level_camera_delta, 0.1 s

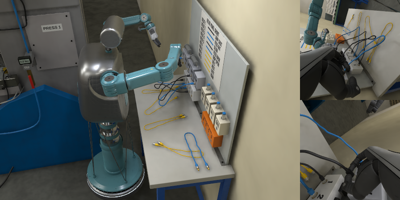R 186 1037 1743, 39 92 7, -18 0 98, 2, tips 18 34 106, 19 58 108, 7 46 62. L 48 979 1932, 49 87 7, -14 0 99, 12, tips 17 -28 106, 17 -66 108, 7 -44 74. Base. Camera 1245, -1 61 79, 100 2 0

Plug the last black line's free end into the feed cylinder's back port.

R502502501499502507498t502507497i501493496m500500500 L500500500500500500501t500500500m500500500 B500500500
